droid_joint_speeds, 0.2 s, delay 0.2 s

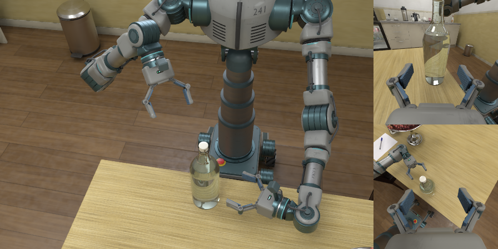R joints 63 39 -29 128 -112 98 29, 481 -140 1141, 57 42 -71, 59 -81 0, 96. L joints 51 10 -26 39 -69 102 -97, 543 43 898, -34 -94 -6, -94 34 0, 96. Torso joints 353. Camera 1165 79 1896, -64 -17 -75, -19 98 -6

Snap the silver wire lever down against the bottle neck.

[0.00, 0.00, 0.00, 0.00, 0.00, 0.00, 0.00, 0.00, 0.01, 0.00, 0.00, -0.02, 0.00, 0.01, -0.01, 0.00, 0.000]
